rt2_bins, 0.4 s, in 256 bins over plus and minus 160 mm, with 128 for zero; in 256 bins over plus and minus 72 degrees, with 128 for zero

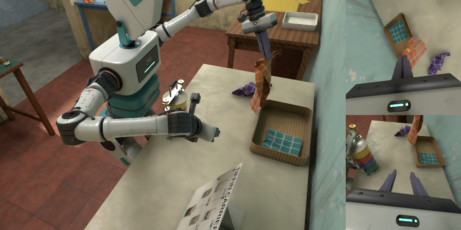R 506 -237 228, 14 69 -71, 98 -20 0, 49. L 636 161 336, 41 -15 -90, -84 32 -44, 3. Base. Camera 661 -837 855, -33 67 -66, 92 39 -6

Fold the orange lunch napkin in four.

0 128 128 128 128 128 128 157 102 129 98 131 134 127 255 128 128 128
